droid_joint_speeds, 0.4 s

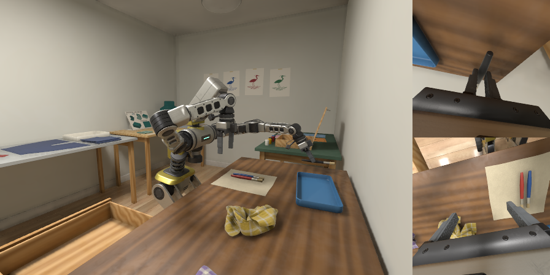R joints 139 58 -105 112 -55 105 -123, 336 -247 1001, 0 0 -100, 2 100 0, 110. L joints 99 32 -98 59 82 -62 30, 691 250 870, 55 -1 -83, 1 100 0, 16. Torso joints 239. Base. Camera 669 -1086 1203, -45 88 -17, 89 46 0

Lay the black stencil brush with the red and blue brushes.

[0.00, 0.00, 0.00, -0.01, 0.00, 0.00, 0.00, 0.00, 0.20, 0.27, -0.08, 1.01, -0.24, -0.22, 0.77, 0.90, -0.002, 0.000, 0.000, 0.000]
